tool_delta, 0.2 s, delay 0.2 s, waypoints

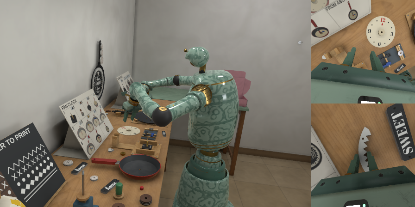R -35 614 2020, 12 94 32, 93 0 -36, 24. L -122 499 1351, -22 94 26, 75 0 66, 43. Base. Camera 631, 2 28 96, 100 -8 0

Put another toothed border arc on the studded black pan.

R502501492500499501496 L500500500500500501500
